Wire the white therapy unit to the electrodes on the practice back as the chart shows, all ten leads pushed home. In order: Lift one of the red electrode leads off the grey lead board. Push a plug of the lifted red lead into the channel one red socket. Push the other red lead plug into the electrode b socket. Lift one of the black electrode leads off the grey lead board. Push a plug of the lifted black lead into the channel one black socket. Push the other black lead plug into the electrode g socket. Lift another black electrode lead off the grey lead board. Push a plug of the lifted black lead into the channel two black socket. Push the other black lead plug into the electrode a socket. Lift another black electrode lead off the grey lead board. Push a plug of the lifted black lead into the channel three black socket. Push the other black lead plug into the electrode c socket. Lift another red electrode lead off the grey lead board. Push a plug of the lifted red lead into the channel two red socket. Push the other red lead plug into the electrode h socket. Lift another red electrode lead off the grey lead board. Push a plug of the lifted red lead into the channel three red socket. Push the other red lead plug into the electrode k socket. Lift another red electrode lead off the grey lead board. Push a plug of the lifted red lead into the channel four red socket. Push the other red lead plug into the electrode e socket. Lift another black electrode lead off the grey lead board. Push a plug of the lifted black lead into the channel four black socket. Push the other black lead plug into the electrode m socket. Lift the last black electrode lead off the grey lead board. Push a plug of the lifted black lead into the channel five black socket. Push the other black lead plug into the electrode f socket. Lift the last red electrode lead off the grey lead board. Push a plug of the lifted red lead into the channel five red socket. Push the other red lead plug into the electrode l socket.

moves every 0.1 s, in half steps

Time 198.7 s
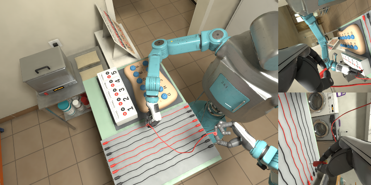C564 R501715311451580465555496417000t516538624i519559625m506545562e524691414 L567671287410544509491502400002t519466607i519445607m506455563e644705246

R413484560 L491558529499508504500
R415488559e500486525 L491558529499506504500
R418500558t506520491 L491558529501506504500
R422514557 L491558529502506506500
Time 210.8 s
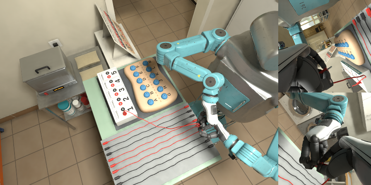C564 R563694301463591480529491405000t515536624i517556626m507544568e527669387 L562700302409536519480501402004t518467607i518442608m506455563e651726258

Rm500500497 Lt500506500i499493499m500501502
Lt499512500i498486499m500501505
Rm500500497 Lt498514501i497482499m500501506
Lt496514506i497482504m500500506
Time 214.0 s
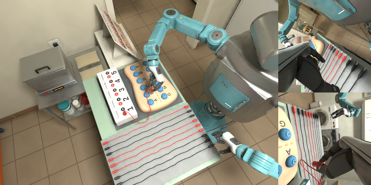C564 R510716362460580455568494427000t516536624i518556626m507545563e542681462 L593725286472596499528507404050t515498624i515409625m506456574e670713247

R463558540 L521538482503484465500
R479556524 L519542483504486469500
R491550510 L516550486503488473500
R499538503 L512560492502492480500
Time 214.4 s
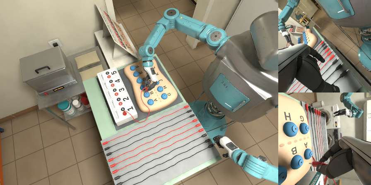C564 R504728368459580455569494428000t516536624i518556626m507545563e543682464 L598734282495600500539502408050t515498624i515409625m506456574e671713247

R500524500 L507564495501496489500
R500512500 L502554499
L500538500
L500518500
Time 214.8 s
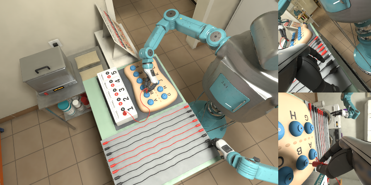C564 R504731368459580455569494428000t516536624i518556626m507545563e543683464 L599746282500600501541500409050t515498624i515409625m506456574e673716249

hold
hold
L500500500
Rt505520492 L500504500
R500504500497500499500 L500524500
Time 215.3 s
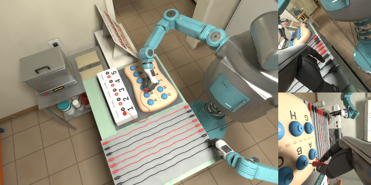C564 R504731368459580455569494428000t517536624i518556626m507545563e543683464 L599747282500600500541500409050t515498624i515409625m506456574e673716249

R500506500497500497500 L499546498
R500508500 L499548498
R499508498 L502538499
R500510500 L500524500
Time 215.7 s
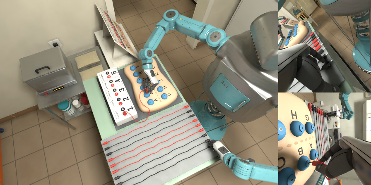C564 R504733367460580454569493428000t519536624i518556626m507545563e543684463 L599756281500600500541500409050t515498624i515409625m506456574e675719251

R500508500 L502514499
L504504488
R500506500 L509500476
L513500470
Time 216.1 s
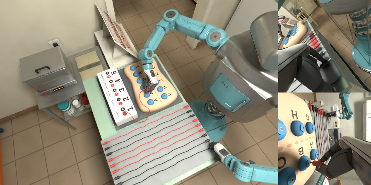C564 R504733367460579454569492428000t518536624i518557626m507545563e543684463 L600757278500600500541500409050t515498624i515409625m506456574e676718251

L512500475
Rt502520492 L506496487
L500492500
L497492503
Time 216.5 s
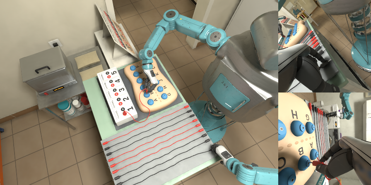C564 R504733367460579454569492428000t518536624i518557626m507545563e543684463 L601756276500600500541500409050t515498624i515409625m506456574e678716250

hold
hold
hold
R500498500 L497500516500506500500t500496497i500507492
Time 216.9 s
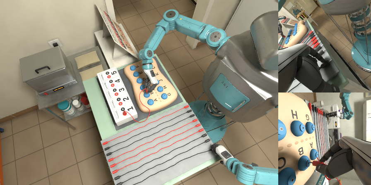C564 R504733367460579454569492428000t518536624i518557626m507545563e543684463 L601756276500600500540500408050t515498624i515409625m506456574e678716250

R500490500501500502500 L494500532499514498500t500491490i500512483
R499486498505500509500 L492500537497516499500t501487483i501512483
R501488497510500516500 L491502535498516501500i501509489
R502494499507500514500 L496510520t501490490i502510497
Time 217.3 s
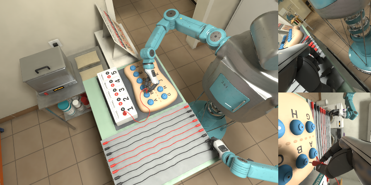C564 R504731367454578457569501428000t518536624i518557626m507545563e543683464 L600756284500600499529499404029t517484609i516424608m506456574e673719251

L498520507t500490497i501511500
L500524500t501490499i501505500
L500524500t501492500i501505500
L500518500t500501499i501502499
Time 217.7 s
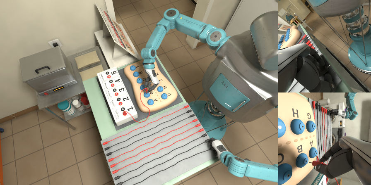C564 R504731367453578458569502427000t518536624i518557626m507545563e544682464 L600761284500600499529499404014t517474607i518433608m506456574e673721253

Rt501520492 L500510500t499505500i500502500
L500504500t500500499
Lt500497500
hold
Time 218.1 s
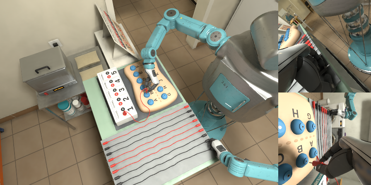C564 R504731367453578458569502427000t518536624i518557626m507545563e543682464 L600762284500600499529499404014t517474606i518434607m506456574e673721253

Lt500499500i500502500
Lt500495498i501506498m500500498
R500504500499500496500 Lt501491496i502510496m500500497
R500510500498500494500 Lt501491497i501508497m500500497
R500510500 Lt500502501i499495502m500500502
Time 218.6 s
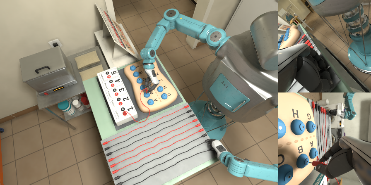C564 R504732367455578457569500427000t518536624i518557626m507545563e543683464 L600762284500600499530499404003t518467604i519442604m506456571e673721253

R500508500499500498500 Li498491504m500500502
R500508500 Lt499506503i498491503
R500510500 Lt500503502i499495502m500500501
Lt500501501
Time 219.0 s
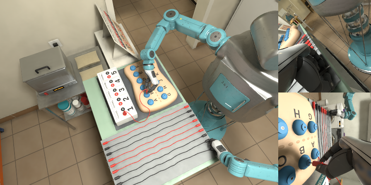C564 R505734367456579457569499427000t517536624i518557626m507545563e543683464 L600762284500600499530499404012t517472606i518435607m507456573e673721253

hold
hold
R500508500496500499500t502527488i504471485 Lt500499500
R499516503491500499500t503528487i505469484 Li499497502
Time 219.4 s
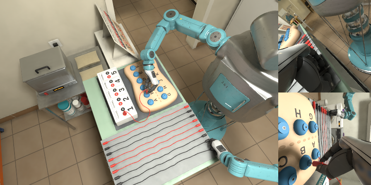C564 R505735367456578455569497428000t516536623i517556626m507545563e543684464 L600762284500600499529499404012t517472607i517434607m507456574e673721253

R498520505
R497522503t505528487
R498522501e497500497
R496524501
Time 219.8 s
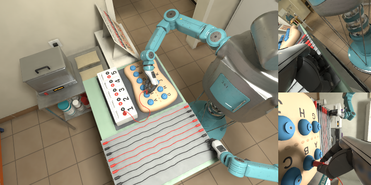C564 R505737368456577453569496428000t515537623i516557626m507545563e544684464 L600762284500600499530499404011t517471607i517434608m507456574e673721253

R496520501
R498516501
R497510499 Li500498501
R499504498
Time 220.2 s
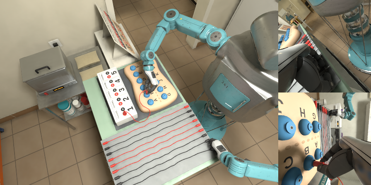C564 R505737368456577454569496428000t515537623i516557626m507545563e544684464 L600762284500600499530499404011t517471607i517434608m507456574e673721253

R499502498
Li499498501
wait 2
Rt502515495i503483494 Lt500495500i500504501
Rt499500500i500499500
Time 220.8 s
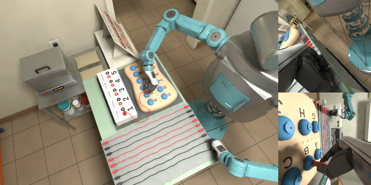C564 R505737368456577454569496428000t515536623i516557626m507545563e544683464 L600762284500600500529500404009t517469607i517435608m507456574e673721253

Rt500499500i500501500 Li500505500
Rt500498500i500501500 Li501506500
Ri500501499 Li501506500
Rt501498500i500502500 Lt500499500
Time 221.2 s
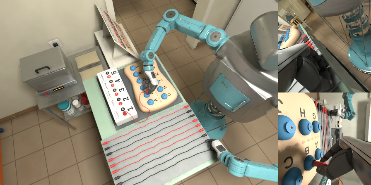C564 R504737368456577454569496428003t515534624i516559626m507545563e544684464 L599762284500600500530500404003t517467607i518440608m507456574e673721253

Rt500491500i499510499m500498503 Lt500501499i500501499
Rt500488500i499512499m500497504 Lt501497497i501504497m500500498
Rt500492500i500509499m500499507 Lt501494496i501507496m500500497
Rt500497501i500503500 Lt501493496i501507496
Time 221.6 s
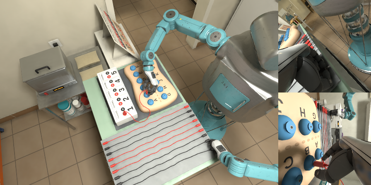C564 R504737368456577454569496428017t515524624i515570625m507543568e544684464 L600762284500600499530499404002t518466605i519442606m507456572e673721253

Rm500501506 Lt501492497i501508497m500500497
Rm500501505 Lm500500497
R500498500m500500502 Lt501492497m500500497
R500496500m500500502 Lt501491496m500500497
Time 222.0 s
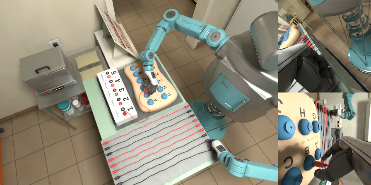C564 R504737368456577454569496428017t515524625i515570625m507543573e544684464 L600762284500600499530499404001t518466606i519443607m507456568e673721253

R503488501 Lm500500497
R503482503
R506474504 L500500500m500500497
R506466506 L500496500
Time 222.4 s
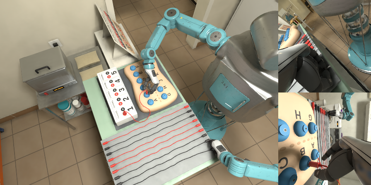C564 R505733368456577454569496428017t515524625i515570625m507543574e544682465 L600762284500600499530499404001t518465606i519443607m507456565e673721253

R507454508 L500486500
R508444510 L500478500m500499498
R509440507 L496466501501502502500
R514438504 L491452499499502509500
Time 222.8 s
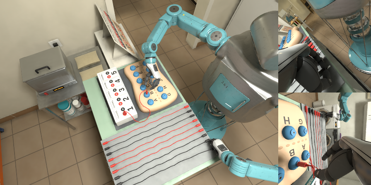C564 R507721370456577454569496428017t515524625i515570625m507543574e547679468 L599756284499600499529500404001t518465606i519443607m507455563e672720252

R519444493 L484438497497504516500
R527458480500502500500 L478422497496506525500
R536474462 L473412495495506529500
R544490449502504499500 L471408495494506532500
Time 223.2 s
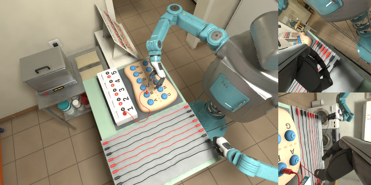C564 R514713365455577455568496427017t515524625i515570625m507543574e546677467 L593739283480598496525501403001t518465606i519443607m507455563e671716249

R549500439 L471406495494508532500
R552506436500504500500 L472404493494508532500
R552506436500504500500e465514455 L476402491496506531500
R552506436502504499500 L480398490495506529500
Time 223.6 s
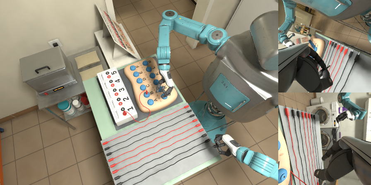C564 R524714351454578457566497424017t515524625i515570625m507543574e540681460 L587718281458591494520503402001t518465606i519443607m507455563e667711246

R553506433502504499500 L482396489495506529500
R553508433501504497500 L482396489495506529500
R554506435499504498500 L482396489495506529500
R552506436500504500500 L483396489495506527500
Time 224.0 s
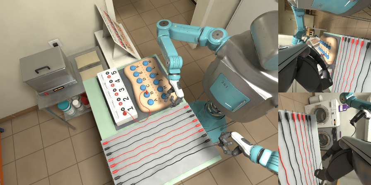C564 R536715337453578459563498423017t515524625i515570625m507543574e531686446 L582695279440579493515502401001t518465606i519443607m507455563e662704243

R552506436502504499500 L483396489495506527500
R552506436502504499500e473518410 L481396488495508529500
R554506435500504500500 L481398488495506529500
R554506435500504500500 L482396489495506529500
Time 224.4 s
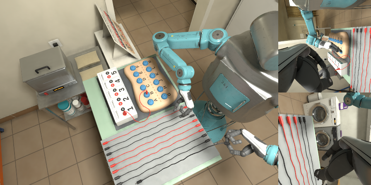C564 R547717323452579462561498421017t515524625i515570625m507543574e526691426 L578672277425565493510501400001t518465606i519443607m507455563e653696241

R552506436502504499500 L484400491496506525500
R552506436502504499500 L485406493496504520500
R551504434500504500500 L489416493497502516500
R551506434500504500500 L495426498
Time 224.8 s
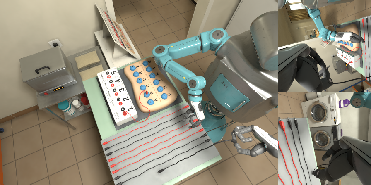C564 R557718309451580464558499419017t515524625i515570625m507543574e526695405 L575652275416554494506499400001t518465606i519443607m507455563e645686240

R552506436502504499500 L496438499
R550506436502504499500 L493450498501500502500
R542510439 L488462496
R533516444500502500500 L485470493
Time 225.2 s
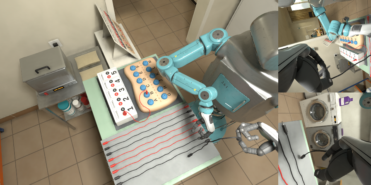C564 R567720295450580467556500417017t515524625i515570625m507543574e531696386 L573642274416554495506500400001t518465606i519443607m507455563e640678241

R521522450 L485472493
R508524455 L485474493
R498528458 L485474494
R494530460 L488472496
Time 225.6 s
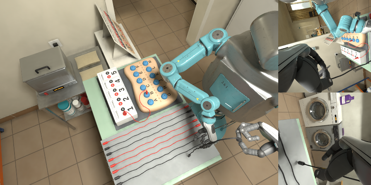C564 R569726286450580467556500417017t515524625i515570625m507543574e535699378 L570636273416554495506500400001t518465606i519443607m507455563e636672242

R495532461e514506480 L492468496
R495532461 L497468499
R494528464 L498474501
R495524468 L498482501
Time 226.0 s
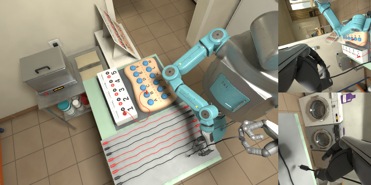C564 R567732278450580467556500417017t515524625i515570625m507543574e539700374 L569630273416554495506500400001t518465606i519443607m507455563e634667244

R495520474 L500488500
R496514482
R499508492
hold
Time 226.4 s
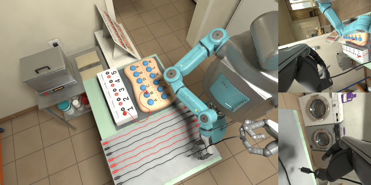C564 R567735274450580467556500417017t515524625i515570625m507543574e540701372 L569629273416554494506500400001t518465606i519443607m507455563e633665244

R500500500
hold
R500500500500502500500
R500500500
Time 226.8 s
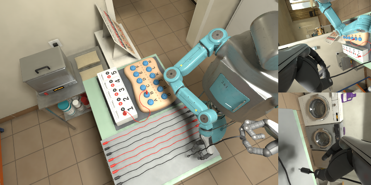C564 R567735274450580467555500417017t515524625i515570625m507543574e540702371 L569629273416554494506500400001t518465606i519443607m507455563e634665244

hold
R495500504500494500500
R488502513499484498500
R482510515499480496500
